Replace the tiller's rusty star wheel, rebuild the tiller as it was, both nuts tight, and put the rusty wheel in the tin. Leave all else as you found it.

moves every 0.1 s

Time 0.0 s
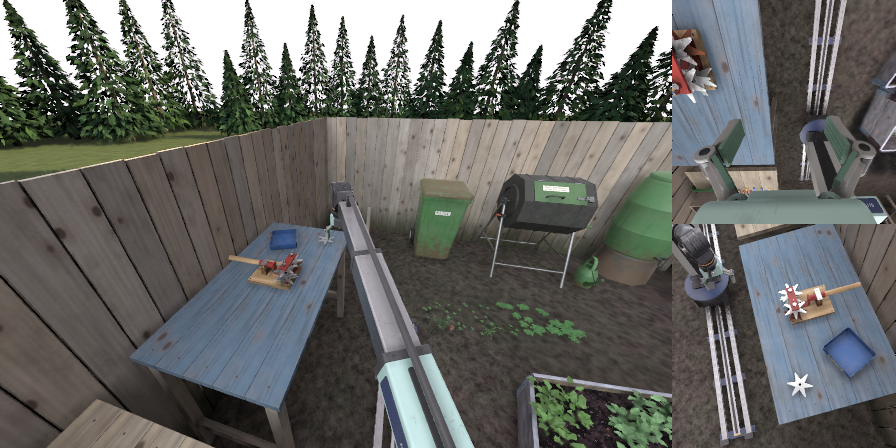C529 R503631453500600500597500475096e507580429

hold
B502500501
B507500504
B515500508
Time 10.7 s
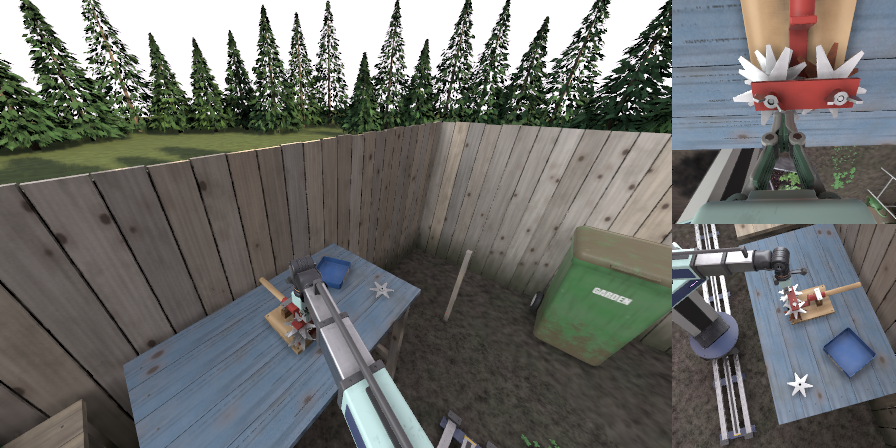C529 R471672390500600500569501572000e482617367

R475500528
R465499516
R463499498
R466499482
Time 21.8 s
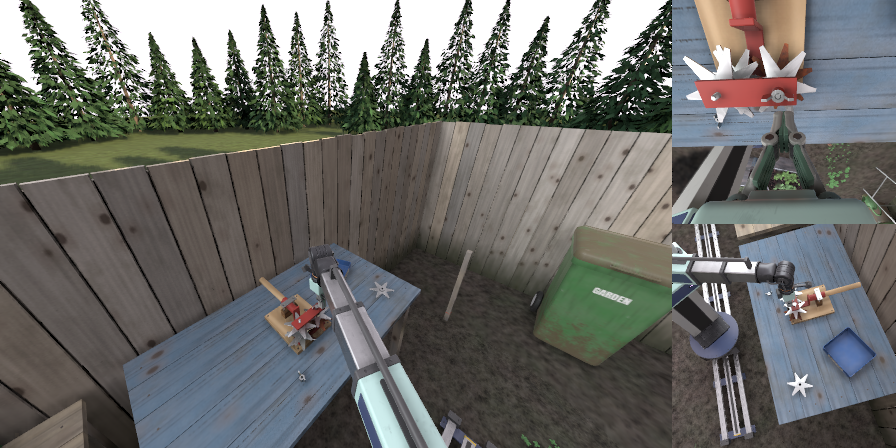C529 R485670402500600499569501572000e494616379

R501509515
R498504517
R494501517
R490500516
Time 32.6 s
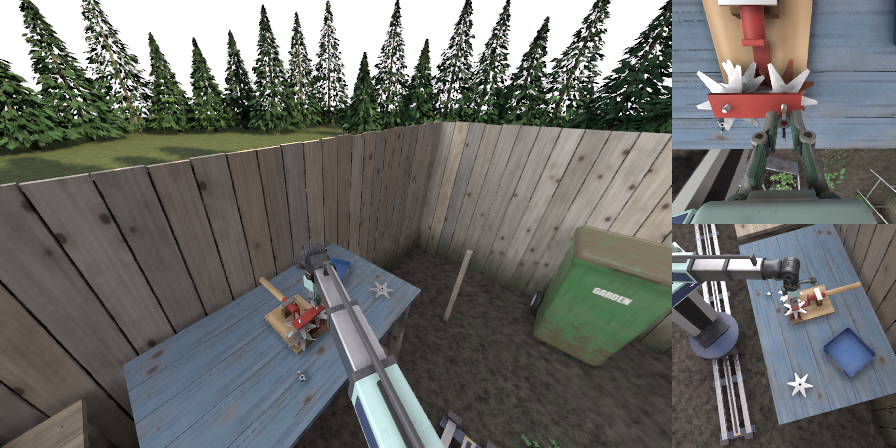C529 R480667404500600500567500575017e488614381

R530486470500501500500
R540510459500502500500
R544527455500503500500
R543540457
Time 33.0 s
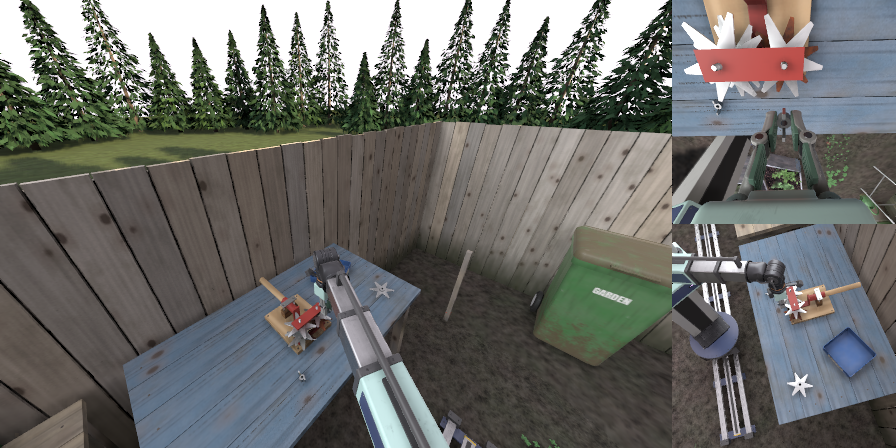C529 R491669392500600500568500573017e498614371

R537550463500502500500
R527559473
R517567483
R508572492
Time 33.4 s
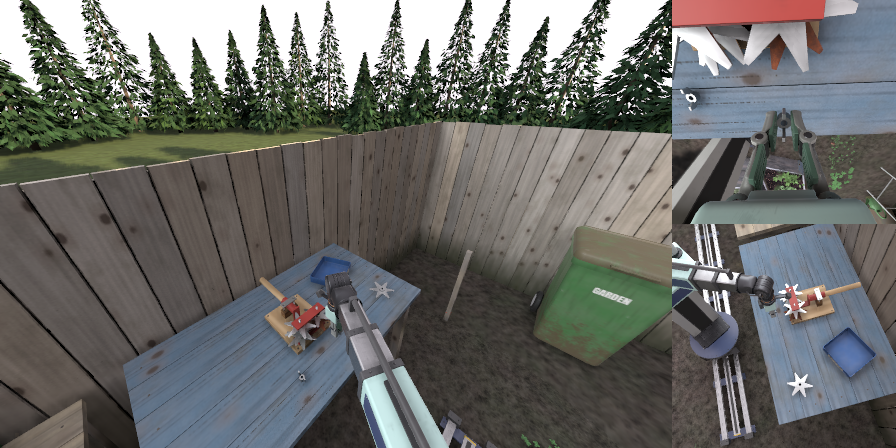C529 R500687384500600500569500572017e507628361

R503571497
R501554499
R500533499
R500515500
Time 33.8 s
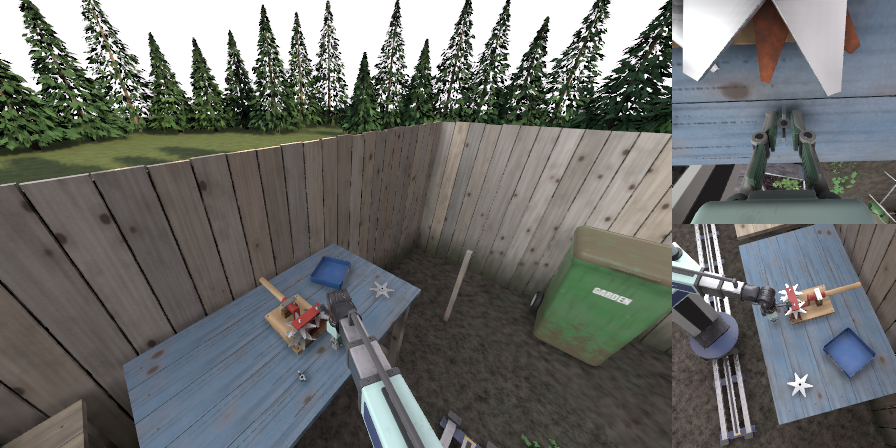C529 R500704384500600500569500572017e508644360

hold
hold
R500501500
hold
hold
R500501500500500500519
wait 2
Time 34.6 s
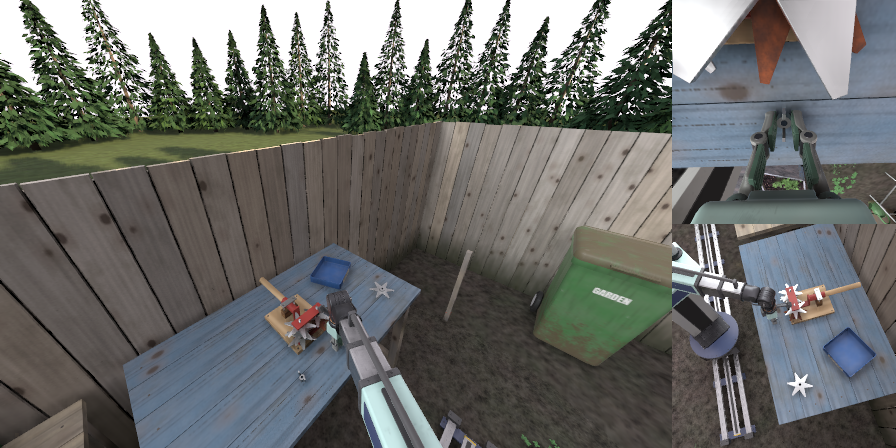C529 R500704384500600500569500572025e507645360

hold
hold
hold
R500487500500500500522
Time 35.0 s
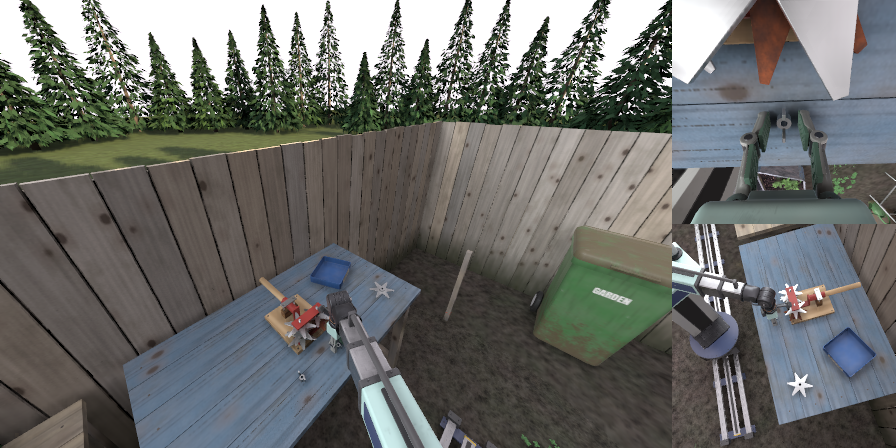C529 R500705383500600500569500572039e508645360

R500464500
R500442500500501500500
R499429500500502500500
R493428503500511500500
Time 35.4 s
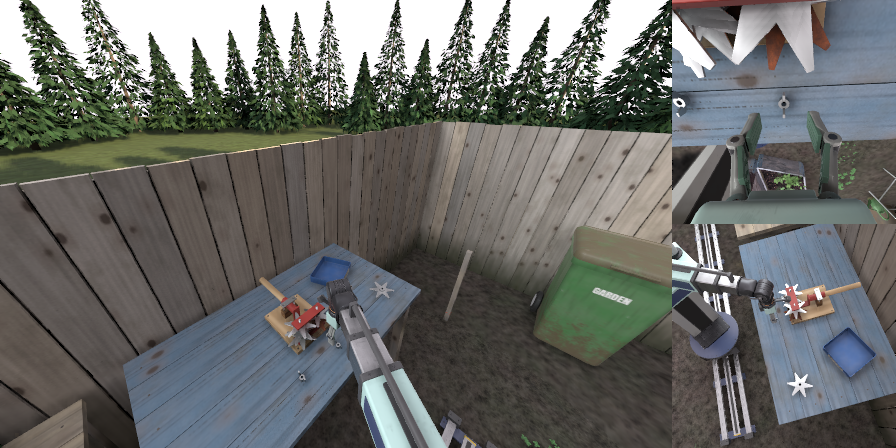C529 R500688384500600500570500571058e507633360

R484434508500526500500
R474445512500541500500
R467458516499551500500
R463469517499557500500
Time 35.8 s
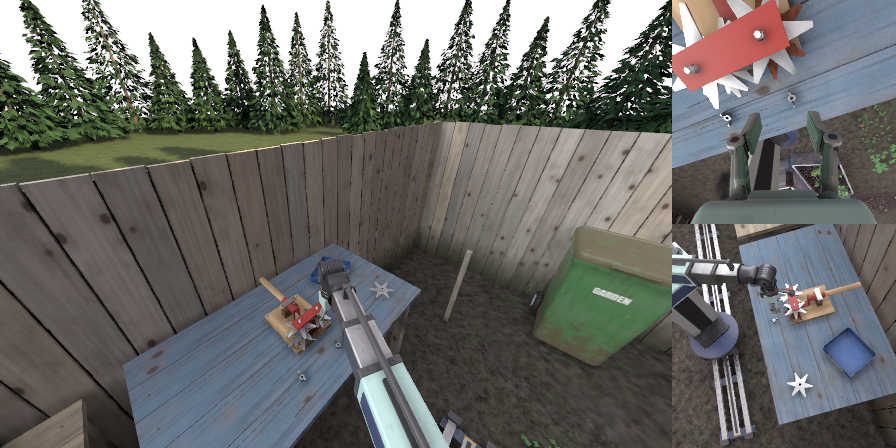C529 R493671387500600500593500538058e502618363

R463476518499559500500
R462479518500559500500
R462481517500560500500
R463489517500559500500
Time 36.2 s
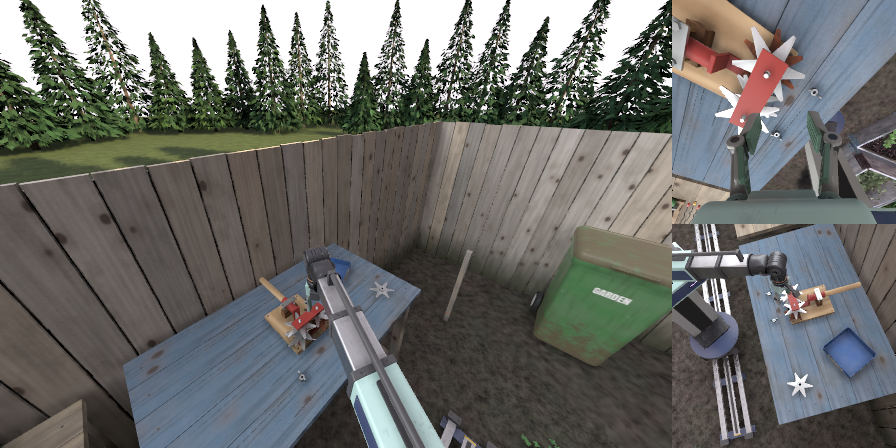C529 R481665393500600500597500476058e492612369

R464502517500558500500
R470521514500548500500
R480540509500532500500
R490544505
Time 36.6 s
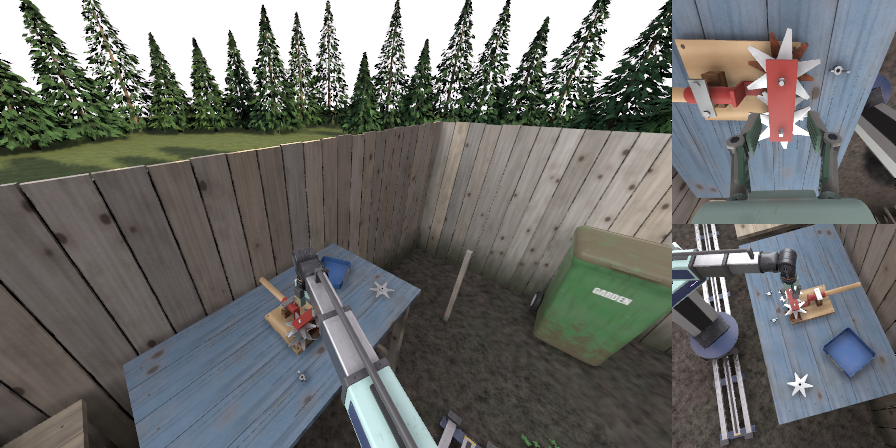C529 R472671397501600499575499433058e483615374

R496534501
R499519500
hold
R500503500
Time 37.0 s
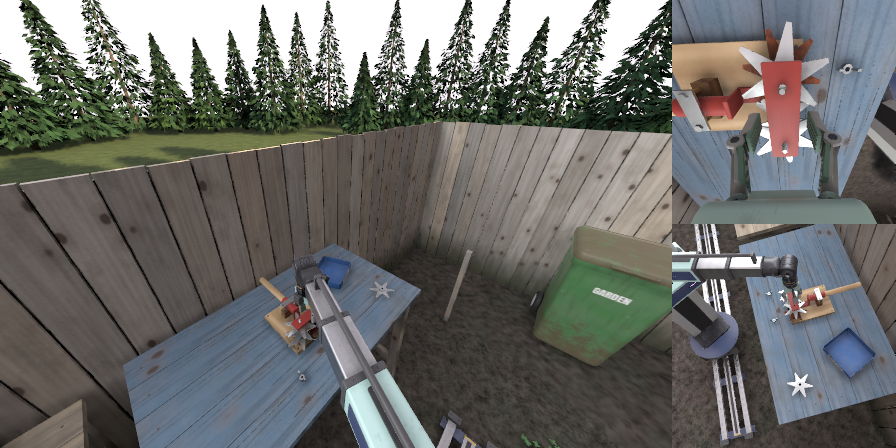C529 R472678397500600500572499431058e482622375

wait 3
R500500500500500500460
R500500500500500500460
R500500500500500500460
hold
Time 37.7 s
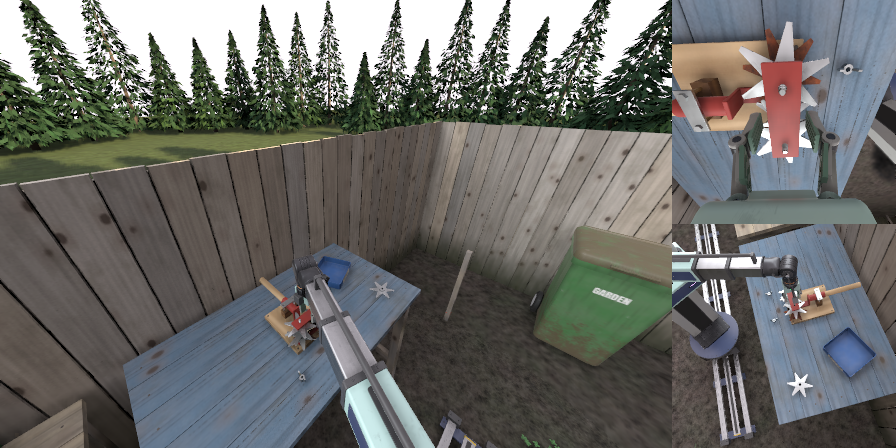C529 R472678397500600500573500431047e482622375

R500500500500500500460
R500500500500500500490
R500490500500500500490
R500472500500500500490
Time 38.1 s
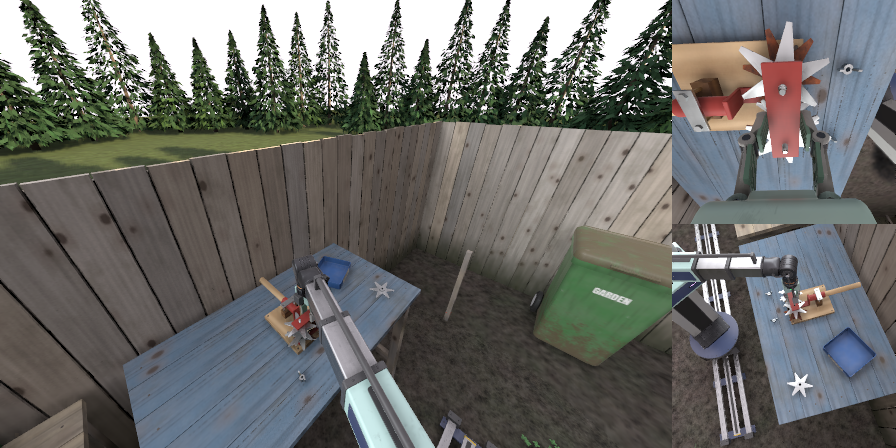C529 R472677397500600500573500431039e482622375

R502455502
R507443505
R517452513
R532475524
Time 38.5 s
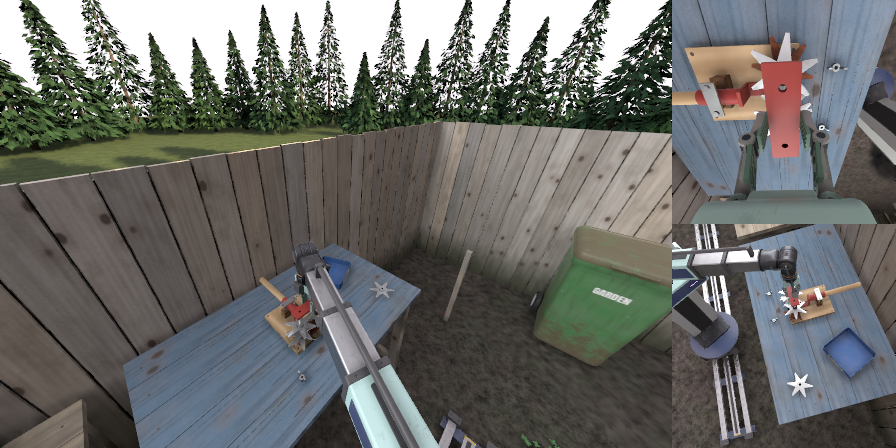C529 R473663398500600500573500431039e483609376

R545500533
R552518539
R554527541
R555530541501500500500
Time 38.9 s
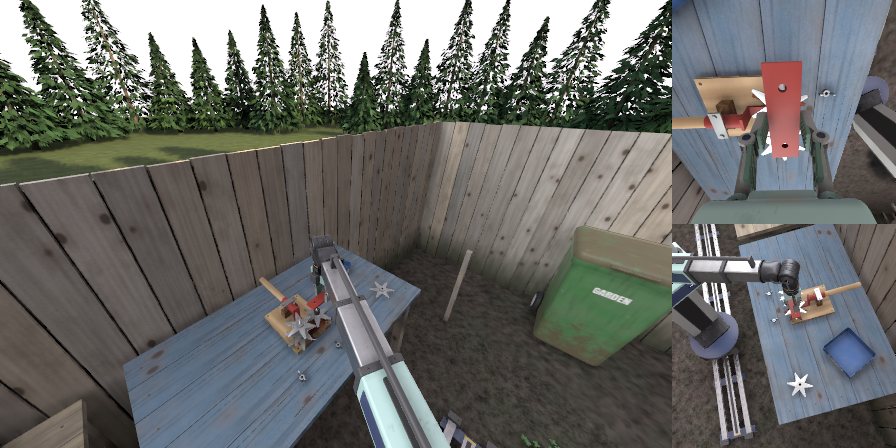C529 R488665409500600499573500431039e496611386

R555532541
R555532541
R554532541
R554533540
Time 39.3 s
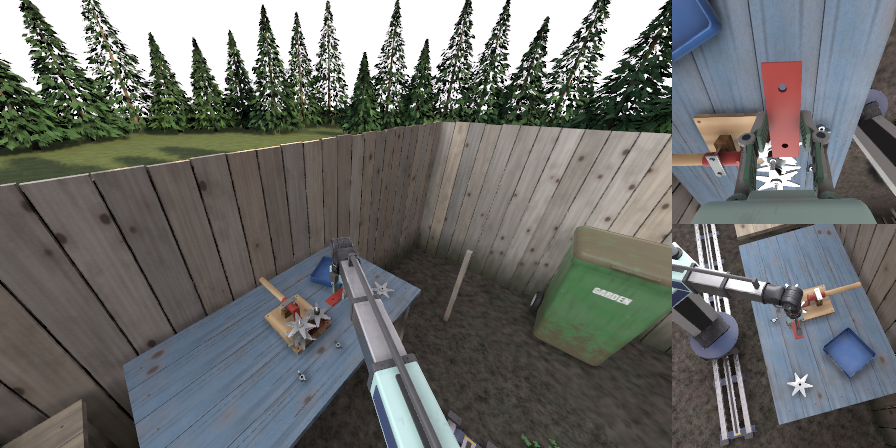C529 R505675422500600500573500431039e510620397

R549539537
R542548531
R529558522
R517567513
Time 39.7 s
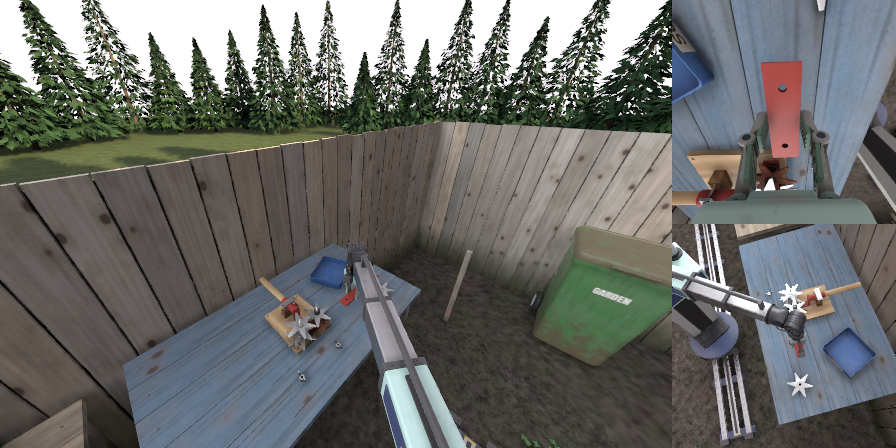C529 R518689432500600500573500431039e522631407

R508560505
R503542502
R500522500
hold
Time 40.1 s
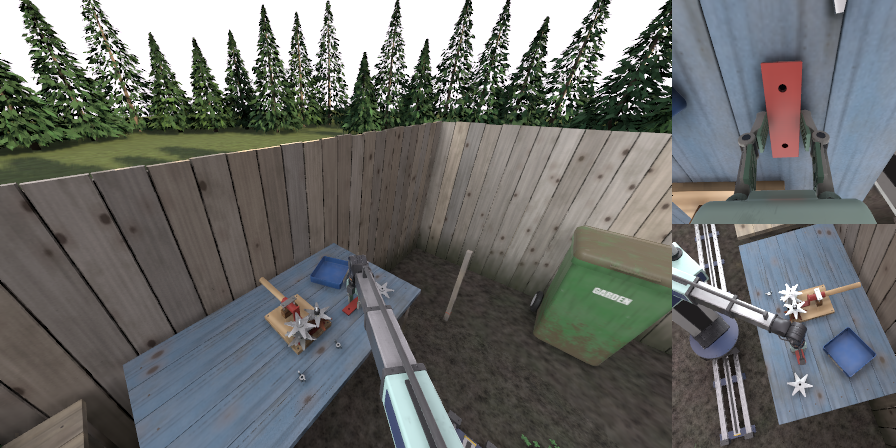C529 R520704434500600500573500431039e523645409

hold
R500501500
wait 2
R500501500500500500519
hold
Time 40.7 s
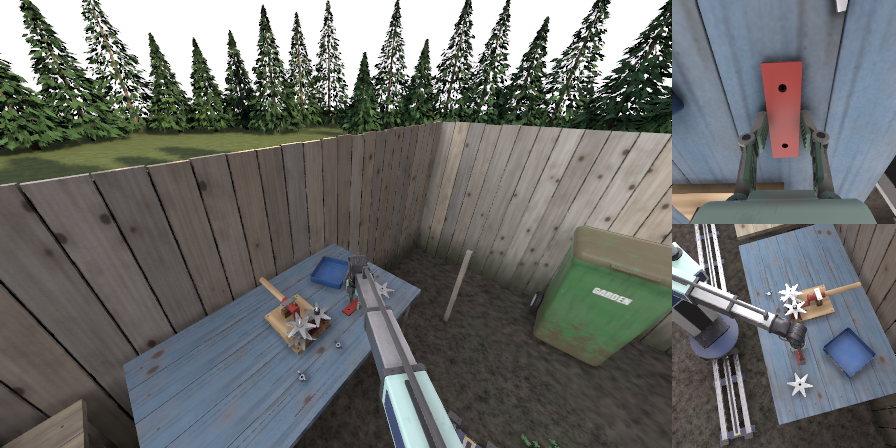C529 R520705434500600500573500431040e523645409

hold
hold
R500488500
R500466500
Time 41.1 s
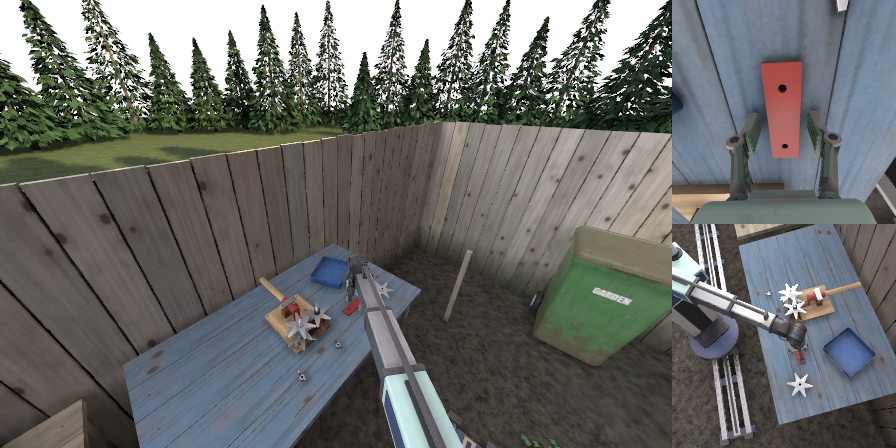C529 R520704434500600500573500431058e523645409

R500445500
R500431500
R495429496500497500488
R487432490500490500500
